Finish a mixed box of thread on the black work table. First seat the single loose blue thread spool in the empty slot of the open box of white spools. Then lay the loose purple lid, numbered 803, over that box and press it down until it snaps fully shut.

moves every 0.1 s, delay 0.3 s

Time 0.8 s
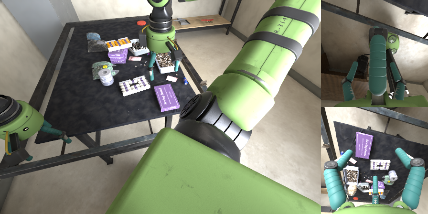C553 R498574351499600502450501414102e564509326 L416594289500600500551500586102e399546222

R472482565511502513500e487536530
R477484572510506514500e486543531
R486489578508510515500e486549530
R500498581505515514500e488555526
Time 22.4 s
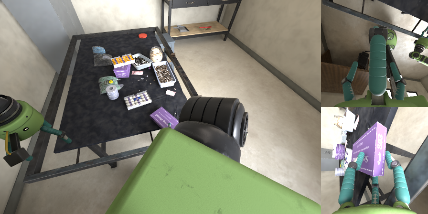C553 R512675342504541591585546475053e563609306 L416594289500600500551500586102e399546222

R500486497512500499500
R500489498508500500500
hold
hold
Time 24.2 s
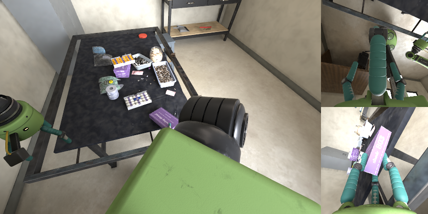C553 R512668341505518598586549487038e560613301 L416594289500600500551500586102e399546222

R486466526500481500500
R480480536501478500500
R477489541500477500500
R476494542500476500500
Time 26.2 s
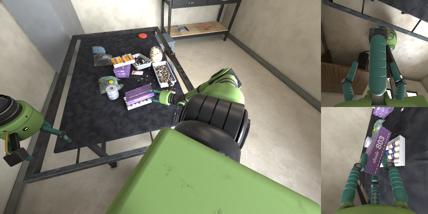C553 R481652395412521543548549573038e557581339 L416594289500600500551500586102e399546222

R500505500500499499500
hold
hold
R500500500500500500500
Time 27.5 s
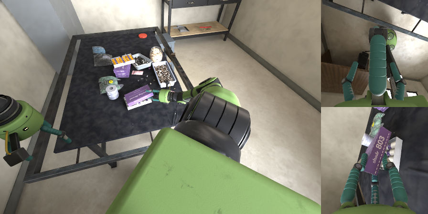C553 R479658399409522536542549577038e547591339 L416594289500600500551500586102e400546222

R499504501499500496505
R497512502496499489500
R496519502494499484504
R496525502494499484500
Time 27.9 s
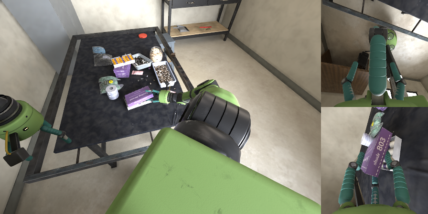C553 R479660399409521535541549577056e546592338 L416594289500600500551500586102e400546222

R502523500496500488500
R511515496
R518507494
R521501493
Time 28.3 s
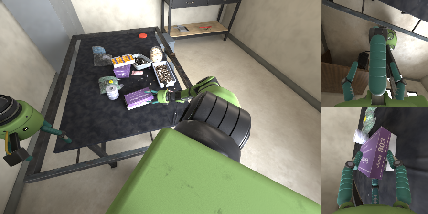C553 R478666400413537533548547574063e544590340 L416594289500600500551500586102e400546222

R517500494
hold
hold
hold
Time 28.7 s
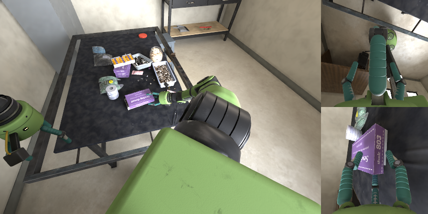C553 R483668398415541533550546574062e547589340 L416594289500600500551500586102e399546222

hold
hold
R495500500
R490499500
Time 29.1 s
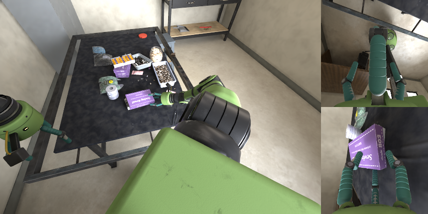C553 R485668397415541533550546574062e548589340 L416594289500600500551500586102e400546222

R487496501
R488493502
R491489503
R492488503
R493490503
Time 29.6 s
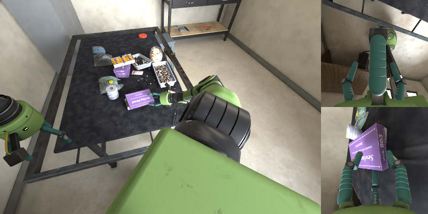C553 R482668397415541533550546574062e547588340 L416594289500600500551500586102e400546222

R492492503
R492495504
R493498502
R500497500
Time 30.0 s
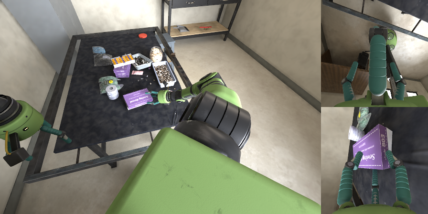C553 R479664398415541533550546574062e547586341 L416594289500600500551500586102e399546222

R507493497499501499490
R510480498497506496468
R509468499495510492500
R505470499495509492500
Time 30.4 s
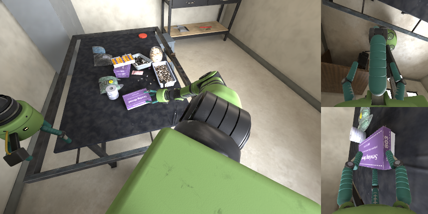C553 R478663399415541533550546574063e547586342 L416594289500600500551500586102e400546222

R501481497
hold
hold
hold
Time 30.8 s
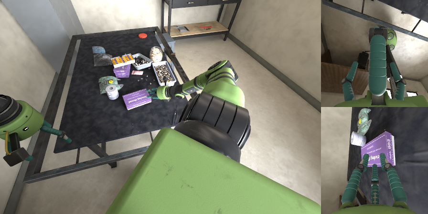C553 R480655399420547538559545567031e554574344 L416594289500600500551500586102e399546222

hold
hold
hold
hold
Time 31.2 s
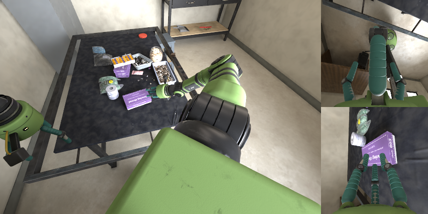C553 R480654398422549538561545566031e555571344 L416594289500600500551500586102e400546222

R493502500497507502495
R487503501494514505490
R481503500492520507500
R481503500491521508496
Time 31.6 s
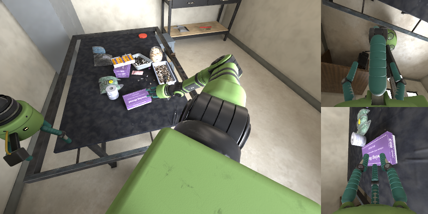C553 R480654398422549538561545566031e555571344 L416594289500600500551500586102e400546222

R480504499490522508500e496519494
R481504499490522508495
R480504500490522508500
R481505500490522507500
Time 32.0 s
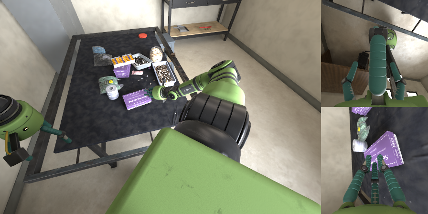C553 R475654399426547548568553551016e555576342 L416594289500600500551500586102e400546222

R481505499490522507497
R481505499490522507489
R481506499490522508500
R481508500491521508500
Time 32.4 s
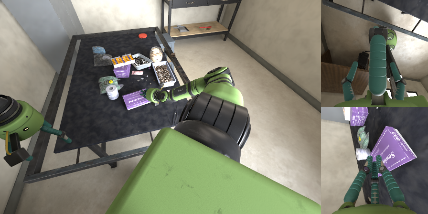C553 R468656399437547561572565524008e551583342 L416594289500600500551500586102e400546222

R481514505492518507500
R483520508494513505500
R488521508
R494519504498504501500
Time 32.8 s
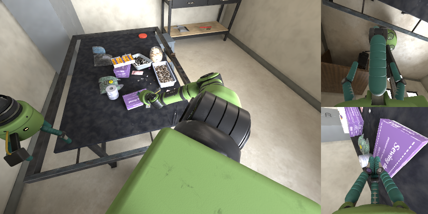C553 R463657398447549569569572502002e546588341 L416594289500600500551500586102e399546222

R498515501
R500513500
R500510500
R500510500
